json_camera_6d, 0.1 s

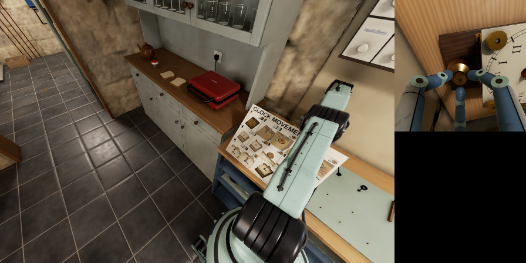R 637 -21 859, -2 67 74, -99 -9 5, 32, tips 0 -24 147, 21 12 147, -21 12 146. Base. Camera 1529, 0 -66 -75
{"arm": {"position": [0.637, -0.021, 0.859], "rotation": [-0.101, 0.734, -0.671, -0.995, -0.091, 0.050], "gripper": 0.032, "thumb": [0.000, -0.024, 0.147], "index": [0.021, 0.012, 0.147], "middle": [-0.021, 0.012, 0.146]}, "base": [0.000, 0.000, 0.000]}

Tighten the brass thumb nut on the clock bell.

{"arm": {"position": [0.637, -0.018, 0.863], "rotation": [0.354, 0.702, -0.618, -0.935, 0.246, -0.256], "gripper": 0.032, "thumb": [0.000, -0.024, 0.147], "index": [0.021, 0.012, 0.147], "middle": [-0.020, 0.012, 0.147]}, "base": [0.000, 0.000, 0.000]}
